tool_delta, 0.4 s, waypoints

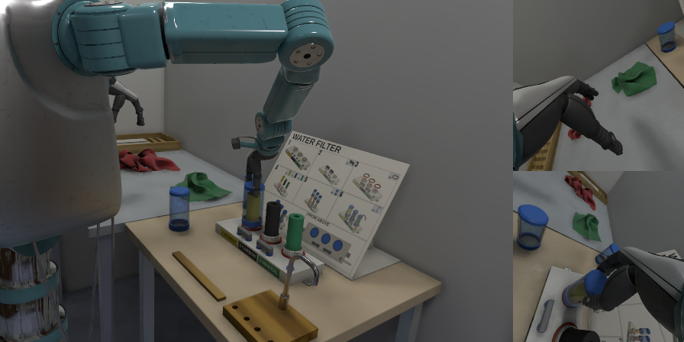R 18 339 1006, 0 100 0, -16 0 99, 47, tips 15 15 124, 22 77 125, 4 77 126. L -395 234 1244, 0 100 0, -55 0 -84, 96, tips 15 12 123, 21 -106 124, 4 -106 125. Base. Camera 480, 2 28 96, 100 -7 0

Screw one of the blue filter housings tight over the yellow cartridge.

R500500501500500556485t505540487i498473493m501484496 L500500500 B500500500
